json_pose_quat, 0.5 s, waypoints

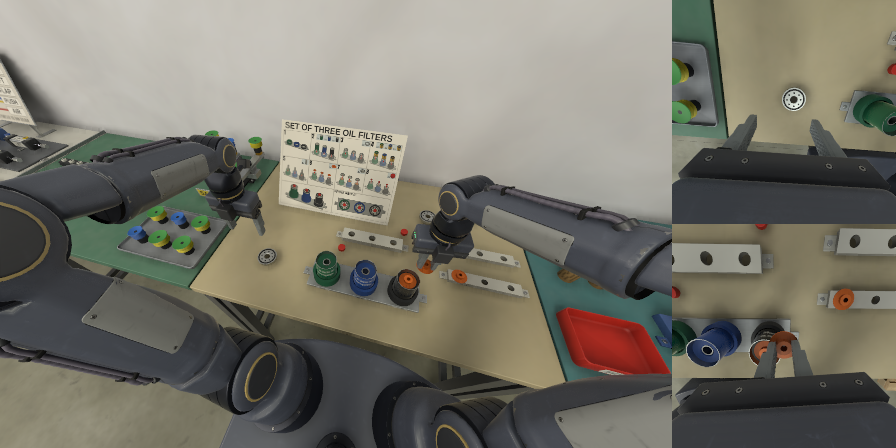R 375 -127 131, 0 -1 -100, 10 -100 1, 21. L 353 350 152, 0 0 -100, 0 -100 0, 77. Base. Camera 46 20 621, 62 16 -77, 25 -97 0
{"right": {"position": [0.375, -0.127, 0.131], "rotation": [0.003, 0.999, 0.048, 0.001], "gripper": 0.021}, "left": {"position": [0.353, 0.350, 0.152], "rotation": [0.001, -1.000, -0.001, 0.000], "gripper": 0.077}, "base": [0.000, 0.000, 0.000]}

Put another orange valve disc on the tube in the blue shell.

{"right": {"position": [0.345, 0.015, 0.144], "rotation": [0.001, 0.999, 0.049, 0.000], "gripper": 0.012}, "left": {"position": [0.353, 0.350, 0.151]}}
